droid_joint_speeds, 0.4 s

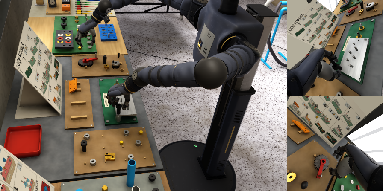R joints 96 63 -106 90 79 -45 23, 620 -367 112, 0 0 -100, 99 16 0, 42, tips 15 18 124, 24 75 125, 6 75 125, -10 40 66, -21 39 60. L joints 113 43 -133 113 70 -27 40, 516 132 81, -1 0 -100, -74 67 1, 30, tips 15 -24 124, 24 -69 125, 6 -69 125, -10 -41 65, -22 -39 59. Torso joints 708. Base. Camera 685 1109 890, -21 -77 -60, -97 21 8

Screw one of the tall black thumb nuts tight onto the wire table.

[0.00, 0.00, 0.00, 0.00, 0.01, 0.00, -0.01, 0.57, 0.000, 0.000, 0.000, 0.000, 0.000, 0.000, 0.000, 0.000, 0.000, 0.000, 0.000, 0.000, 0.000, 0.000, 0.000, -0.47, 0.01, 0.63, 0.23, -0.80, -1.19, 1.55, 0.70, 0.000, 0.000, 0.000, 0.000, 0.000, 0.000, 0.000, 0.000, 0.000, 0.000, 0.000, 0.000, 0.000, 0.000, 0.000, 0.000, 0.000, 0.000, 0.000]
